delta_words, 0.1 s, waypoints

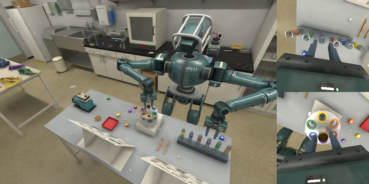R 19 715 713, -1 100 0, -98 -1 -19, 40. L 384 761 477, -8 98 -15, -87 0 50, 36. Base. Camera 943, -5 63 78, 100 8 0

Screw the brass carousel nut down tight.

R away 1 close 40 L up 1 tipaway 0 B501500500
